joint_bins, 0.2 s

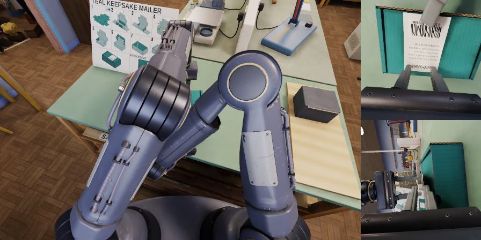R joints -37 53 26 121 71 -104 -126, 429 2 95, 93 -33 -17, -17 1 -98, 14. L joints -56 58 -58 67 27 79 8, 529 -1 93, 0 0 -100, -1 100 0, 40. Torso joints 453. Base. Head 0 54. Camera 45 0 577, 58 0 -81, 0 -100 0

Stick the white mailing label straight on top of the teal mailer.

125 130 127 129 128 124 132 32 129 130 130 132 129 122 127 93 128 128 128 128 128 128
